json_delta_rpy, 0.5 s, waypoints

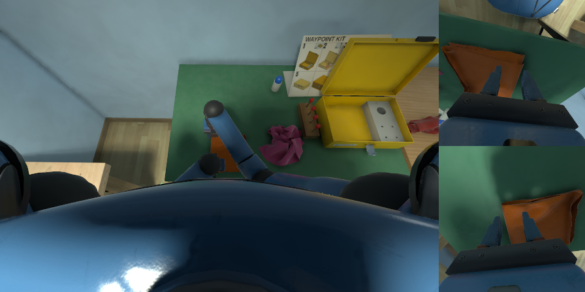R 440 22 61, 0 0 -100, -2 -100 0, 44. L 289 22 60, 24 -4 -97, 1 100 -4, 44. Base. Head 0 69. Camera 86 1 834, 36 0 -93, 0 -100 0

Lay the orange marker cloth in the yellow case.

{"right": {"position": {"x": 0.1, "y": 16.7, "z": -0.6}, "rotation": {"roll": 0.5, "pitch": 0.0, "yaw": 1.0}}, "left": {"position": {"x": -0.1, "y": 16.3, "z": -0.6}, "rotation": {"roll": 2.4, "pitch": -0.8, "yaw": -0.1}}}
